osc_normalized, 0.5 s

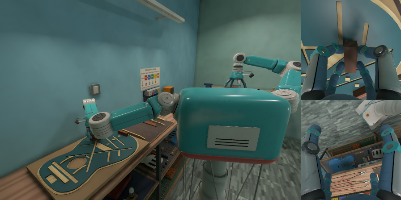R 371 -196 346, 0 0 -100, 0 100 0, 126, tips 0 -73 123, 72 0 123, 0 72 123, -72 0 123. L 81 740 87, 0 0 -100, 39 92 0, 36, tips 0 24 123, 24 0 123, 0 -25 123, -24 0 123. Base. Camera -662 253 556, 95 14 -28, 14 -99 -2

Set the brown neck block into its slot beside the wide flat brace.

[0.000, 0.000, 0.000, 0.000, 0.000, 0.000, -1.00, 0.000, 0.000, 0.000, 0.000, 0.000, 0.000, 0.000, 0.000, 0.000, 0.000, 0.000, 0.000, -0.691, 0.112, 0.000, 0.002, 0.006, -0.428, 0.67, 0.000, 0.000, 0.000, 0.000, 0.000, 0.000, 0.000, 0.000, 0.000, 0.000, 0.000, 0.000, 0.000, 0.000, 0.000]
